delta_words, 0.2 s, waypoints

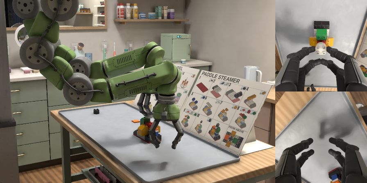R 104 450 1189, 0 100 0, -99 0 16, 42, tips 18 -29 147, 18 29 146, -18 29 147, -18 -29 146. L 62 405 1413, 0 100 0, 86 0 50, 25, tips 19 19 146, 18 -21 146, -18 -5 141, -18 5 141. Base. Camera 1348, 0 21 98, 100 0 0

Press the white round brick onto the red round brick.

R up 1 ccw 1 close 1t500499500i500500500m500500500r500500500 L right 1 down 2 away 2 tipaway 0 close 15t500471486i500541477m500523486r500477486 B500501500
